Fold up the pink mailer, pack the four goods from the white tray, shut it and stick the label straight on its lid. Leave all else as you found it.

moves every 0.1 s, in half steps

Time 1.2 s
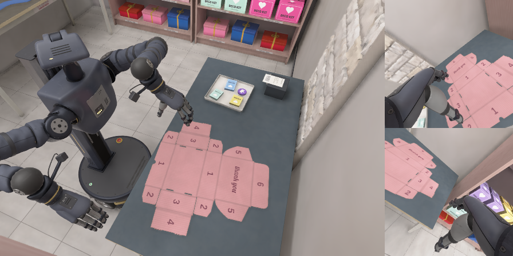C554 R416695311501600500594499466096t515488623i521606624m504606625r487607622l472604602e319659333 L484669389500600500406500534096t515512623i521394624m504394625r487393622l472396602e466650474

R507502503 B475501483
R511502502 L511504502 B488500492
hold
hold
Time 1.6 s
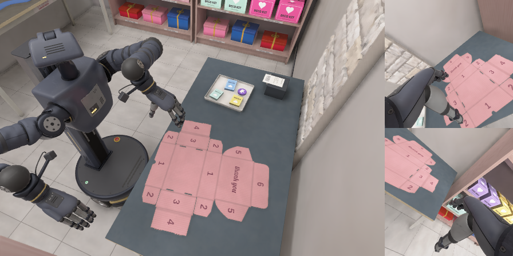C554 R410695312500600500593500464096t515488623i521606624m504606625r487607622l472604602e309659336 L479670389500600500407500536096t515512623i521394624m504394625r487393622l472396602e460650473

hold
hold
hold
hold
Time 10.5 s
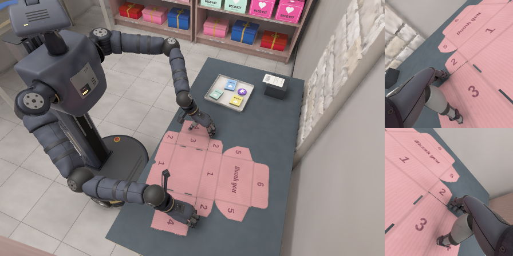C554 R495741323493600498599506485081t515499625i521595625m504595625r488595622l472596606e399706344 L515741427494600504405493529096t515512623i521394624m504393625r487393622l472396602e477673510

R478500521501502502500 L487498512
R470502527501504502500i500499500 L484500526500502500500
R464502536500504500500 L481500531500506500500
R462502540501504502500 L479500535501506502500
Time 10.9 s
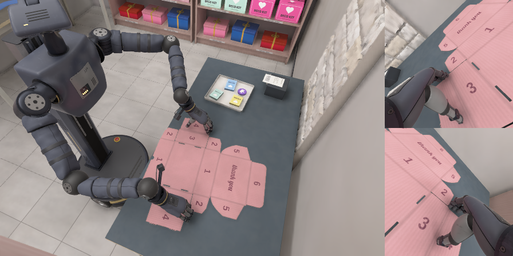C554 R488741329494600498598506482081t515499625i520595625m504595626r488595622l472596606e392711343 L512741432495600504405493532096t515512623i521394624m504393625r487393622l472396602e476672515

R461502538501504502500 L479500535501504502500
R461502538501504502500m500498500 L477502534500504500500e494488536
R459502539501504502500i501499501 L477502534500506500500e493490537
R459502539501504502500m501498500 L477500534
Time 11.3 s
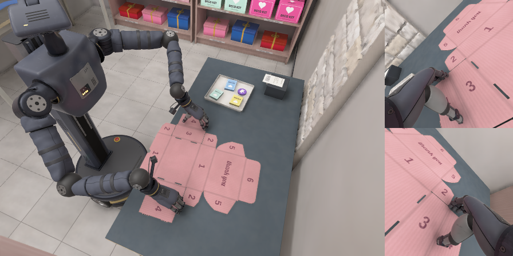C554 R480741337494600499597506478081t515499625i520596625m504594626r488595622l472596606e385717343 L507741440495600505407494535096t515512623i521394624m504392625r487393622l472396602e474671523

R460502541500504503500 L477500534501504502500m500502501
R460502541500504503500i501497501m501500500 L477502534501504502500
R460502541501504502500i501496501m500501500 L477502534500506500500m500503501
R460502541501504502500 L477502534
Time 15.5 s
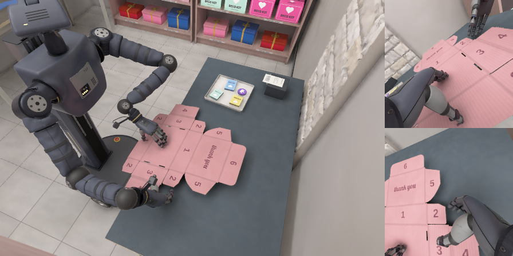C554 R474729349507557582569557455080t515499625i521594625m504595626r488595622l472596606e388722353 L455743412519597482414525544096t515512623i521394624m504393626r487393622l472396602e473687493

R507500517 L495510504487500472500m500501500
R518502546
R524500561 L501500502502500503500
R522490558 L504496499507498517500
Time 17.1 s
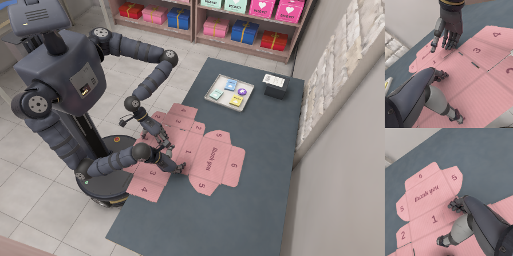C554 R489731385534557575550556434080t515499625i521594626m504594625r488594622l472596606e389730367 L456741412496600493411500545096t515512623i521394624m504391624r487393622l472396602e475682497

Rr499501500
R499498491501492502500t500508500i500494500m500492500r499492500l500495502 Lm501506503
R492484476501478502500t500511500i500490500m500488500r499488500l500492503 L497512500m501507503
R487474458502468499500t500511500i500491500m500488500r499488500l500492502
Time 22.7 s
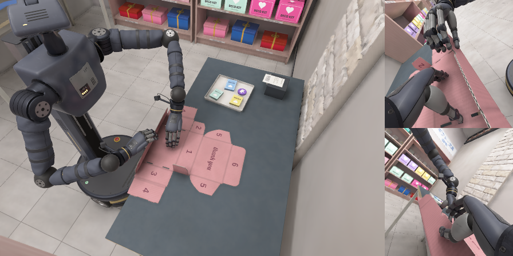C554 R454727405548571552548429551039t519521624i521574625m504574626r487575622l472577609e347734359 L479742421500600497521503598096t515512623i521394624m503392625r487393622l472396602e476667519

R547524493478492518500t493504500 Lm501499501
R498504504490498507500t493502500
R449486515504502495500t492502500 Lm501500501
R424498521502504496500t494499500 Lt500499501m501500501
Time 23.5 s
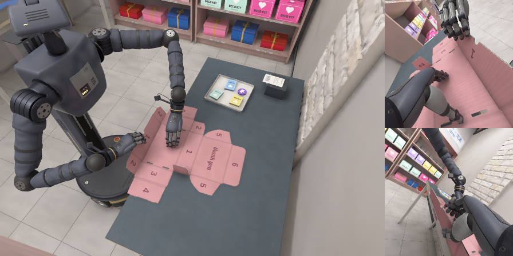C554 R438731400542579544554439558039t512520624i521575626m504574626r487575622l472577609e333727352 L479742421500600497521503598096t516512623i521394624m504392625r487393622l472396602e476667519

R466504411498500504500t504498500e454464477 L497518502
R468502412 Lm501501501
R473502418497500502500 Lt500499500m501501501
R483500448
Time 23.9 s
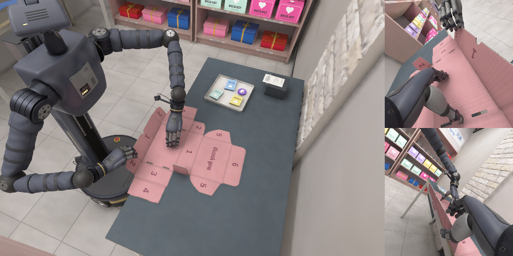C554 R431731382541581543555441559040t515519624i521575626m504574626r487575622l472577609e324720348 L479742421500600497521503598096t516512623i521394624m504393625r487393622l472396602e476667519

hold
Lm501501501
Lt499498500
Lt499497501m501502501
R502502499
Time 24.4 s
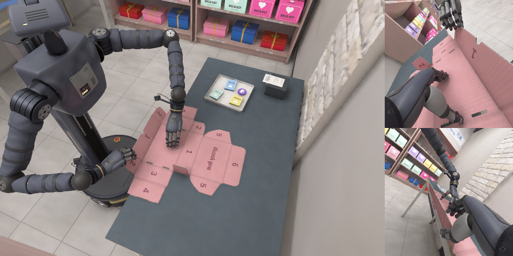C554 R431731382540581543555441559040t515519624i521575626m504574626r487575622l472577609e323719348 L479742421500600497521503598096t516513622i521394624m504393625r487393622l472396602e476667519

Lt499495501
hold
Lt500494501
hold
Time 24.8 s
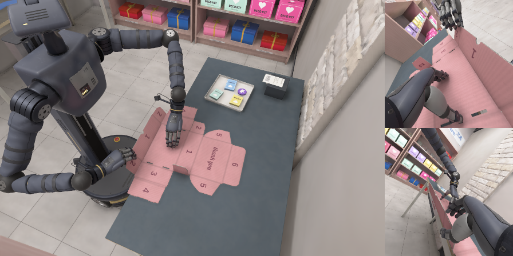C554 R431731382540581543555441559040t515519624i521575626m504574626r487575622l472577609e323719348 L479742421500600497521503598096t515511623i521394624m504392625r487393622l472396602e476667519

Lt500496500m501503501
Lm501504501
hold
Lm501505502
Lt499496501
hold
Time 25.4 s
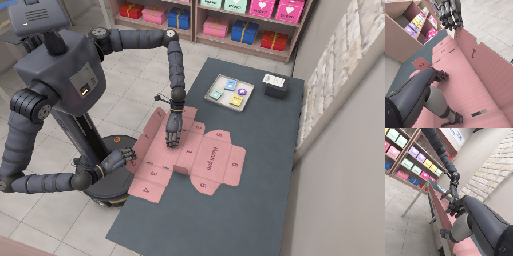C554 R431731382540581543555441559040t515519624i521575626m504574626r487575622l472577609e323719348 L479742421500600497521503598096t516511622i521394624m504392625r487393622l472396602e476667519

Lm501505502
hold
Lm501505502
hold
hold
hold
Lm501506501
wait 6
R532488487501498502500
R561474476501496502500 Lm502507502
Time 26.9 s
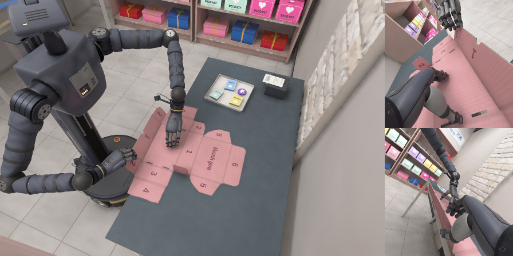C554 R431731381540581543555441559040t515519624i521575626m504574626r487575622l472577609e326719346 L479742421500600497521503598096t515512622i521394624m504393625r487393622l472396602e476667518

R575470481500496500500 Lt499496501
R575472498
R570476519t499501500
R564484538
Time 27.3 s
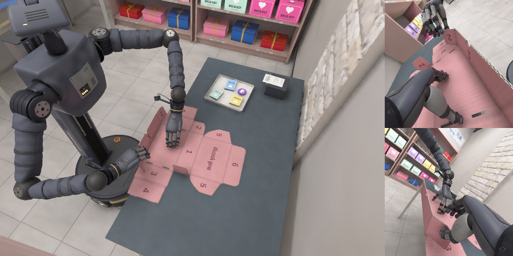C554 R447724379539581544554442561043t516517624i521575626m504574626r487575622l472577609e344721341 L479742421500600497521503598096t515512622i521394624m504393625r487393622l472396602e476667519

R548498557t499503500
R529510568t499504500
R505526568t499504500
R489530557 Lm501507502
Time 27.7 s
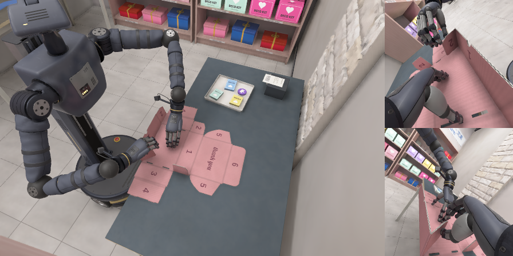C554 R455725394539581544554442561040t514519624i521575626m504574626r487575622l472577609e352725345 L479742421500600497520503598096t515512622i521394624m504393625r487393622l472396602e476667519

R497508512
R507478463t501501500
R500472436
R481482432t501500500
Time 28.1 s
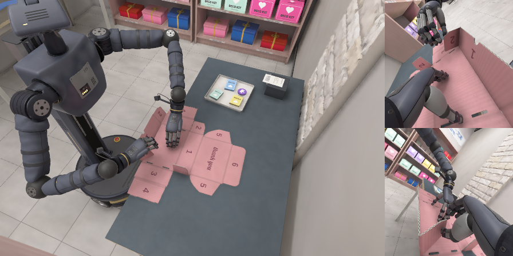C554 R454723390539581544554441561039t514521624i521575626m504574626r487575622l472577609e351723343 L479742421500600497521503598096t515512622i521394624m504393625r487393622l472396602e476667519

R459494440t501499500
R450504452
R468506473t500499500 Lt498496501
R491504491t500499500
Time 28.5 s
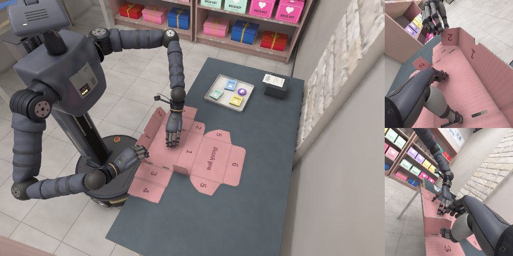C554 R446723379539581544554441560040t515520624i521575626m504574626r487575622l472577609e341720341 L479742421500600497521503598096t515512622i521394624m504393625r487393622l472396602e476667519

hold
hold
hold
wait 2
R501502502
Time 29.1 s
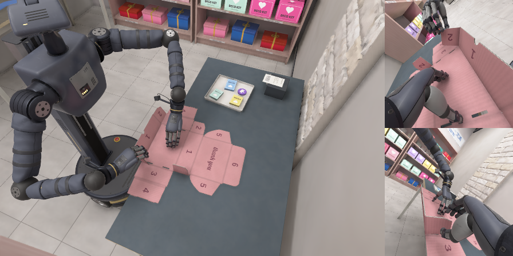C554 R446723379539581544554441561040t515519624i521575626m504574626r487575622l472577609e341719341 L479742421500600497520503598096t515512623i521394624m504394625r487393622l472396602e476667519

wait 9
Lm502507501
Lt499496500
hold
hold
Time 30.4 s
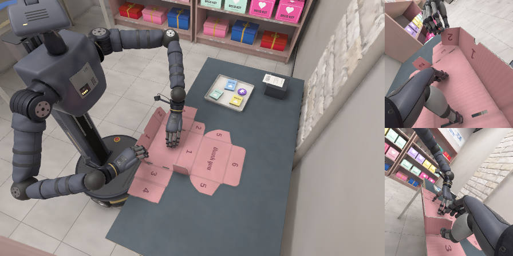C554 R446723380539581544554441561040t515519624i521575626m504574626r487575622l472577609e341720341 L479742421500600497520503598096t515511622i521394624m504393625r487393622l472396602e476667519

hold
Lm501508502
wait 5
Lm501508502
hold
hold
hold
Lm501509502
hold
hold
R496490481510506490500
R489484461518512480500
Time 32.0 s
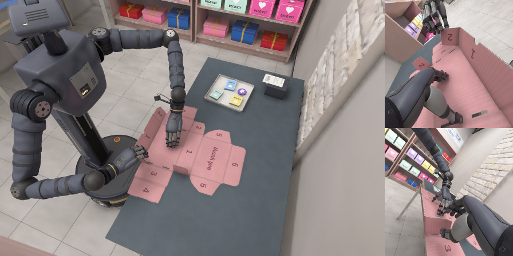C554 R445722378542578546553438558040t515519624i521575626m504574626r487575622l472577609e339720342 L479742421500600497521503598096t515511622i521394624m504393625r487393622l472396602e476667518

R482490451521514478500
R474502447521516478500 Lm502509502
R462524441520516476500
R454542437520514476500
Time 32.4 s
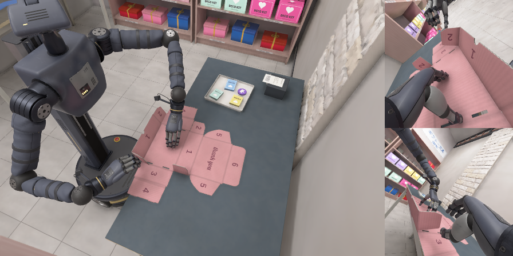C554 R440722367561562550546421541040t515519624i521575626m504574626r487575622l472577609e329727354 L479742421500600497521503598096t515511622i521394624m504393625r487393622l472396602e476667519

R450552435522514476500
R452558436521514478500
R467572447514510482500
R491582464509506491500
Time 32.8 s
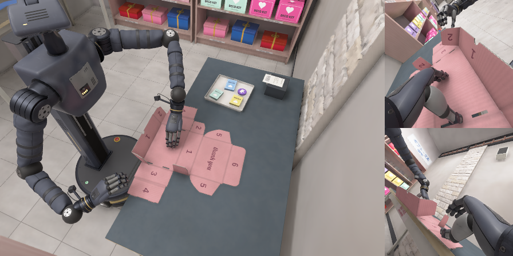C554 R430734353575543551535410525040t515519624i521575626m504574626r487575622l472577609e327733368 L479742421500600497521503598096t515511622i521394624m504393625r487393622l472396602e476667518

R534566483505502496500e546514496
R565540495
R552518500
R520506500 Lm501509502
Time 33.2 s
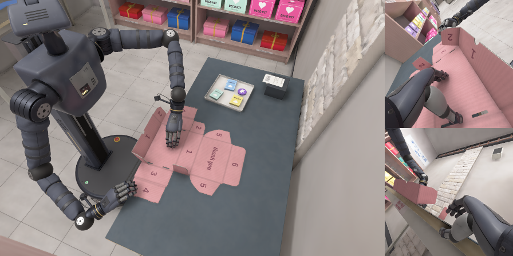C554 R438743351576540552533408522041t518519625i521575626m504574626r487575622l472577609e337736367 L479742421500600497521503598096t515511622i521394624m504394625r487393622l472396602e476667519

R507502500498500501500
Rt495501500
Rt494501500 Lt500497501
hold
Rt493501500
Rt492501499
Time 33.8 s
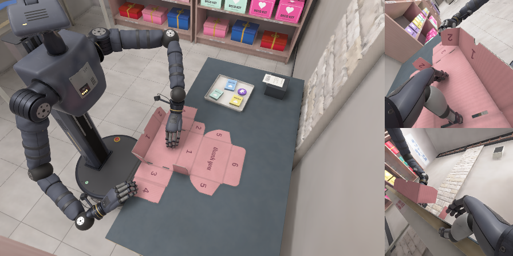C554 R439743351575541552534409522040t518519624i521575626m504574626r487575622l472577609e337736367 L479742421500600497521503598096t515511622i521394624m504394625r487393622l472396602e476667518

Rt491501499 Lm502508502
Rt491501499
Rt490501499
Rt490501499
R507486500t489501499 Lt501497501
R508450501
R514418505t489505499
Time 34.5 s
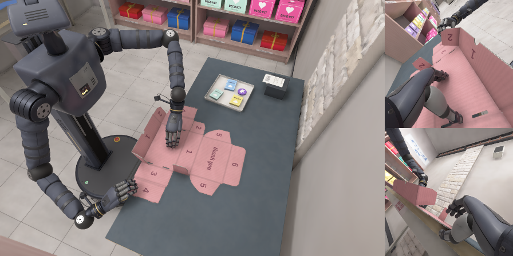C554 R439741352575541552535409522045t517514624i521575626m504574626r487575622l472577609e336735367 L479742421500600497521503598096t515511622i521394624m504394626r487393622l472396602e476667519

R519406516496498501500t489509499 Lm502507502
R524408527494496505500t491511499e489484468
R526416540494496509500t499507500e490480463 Lm502507501
R530426552493494510500t502505500e501480460 Lm501507501
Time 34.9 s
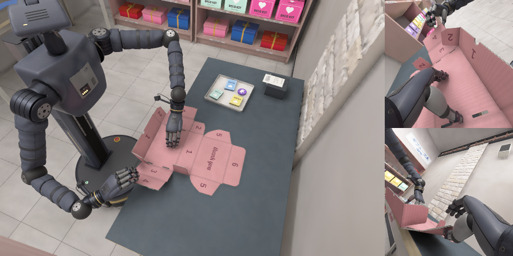C554 R443720358572546552538411526039t506520624i521575626m504574626r487575622l472577609e334732360 L479742421500600497521503598096t516511623i521394624m505394626r487393622l472396602e476667519

R537438562491494511500t504503500e510480456
R541452571489496515500t505502500 Lt500496501
R545464579487496517500t506501500
R544478582486494518500t505500500
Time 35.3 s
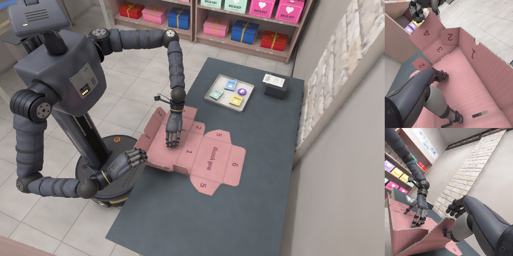C554 R450710370565557550545418534037t510523624i521575626m504574626r487575622l472577609e338726349 L479742421500600497521503598096t516511623i521394624m504394625r487393622l472396602e476667518

R544494582484496519500t505499500
R545506583485496521500t504498500
R545510586485496521500t503498500
R539510571486498518500t502498500 Lm501507502
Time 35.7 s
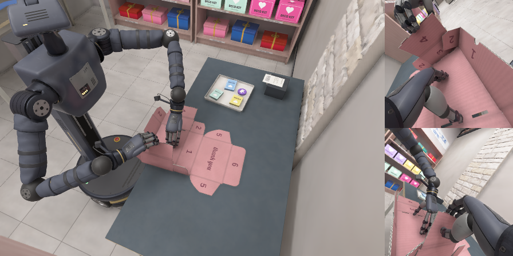C554 R460710391552573544556432547040t515520624i521575626m504575626r487575622l472577609e352720340 L479742421500600497521503598096t515511623i521394624m504394625r487393622l472396602e476667518

R522504538 Lt500497500
Lm501506502
R500502500
Lt500496501
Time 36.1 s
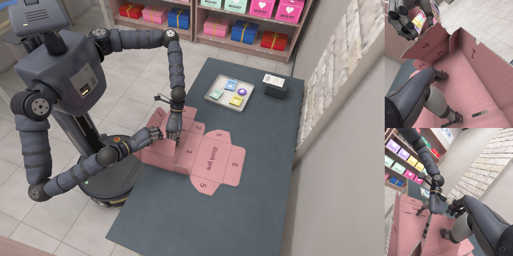C554 R462710396549576541558436549041t515519624i521575626m504575626r487575622l472577609e357720339 L479742421500600497521503598096t515511622i521394624m504393625r487393622l472396602e476667519

Rt502501501
hold
hold
Rt501500500 Lt500496501
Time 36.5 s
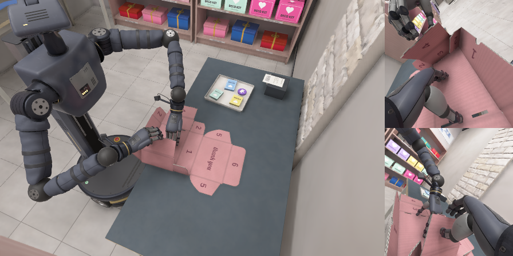C554 R462710396549576542558435549040t515520625i521575626m504575626r487575622l472577609e357720340 L479742421500600497521503598096t515511622i521394624m504394625r487393622l472396602e476667519

hold
hold
hold
R496496461502504506500t501498500i500502500m500502500r500502500l500502500
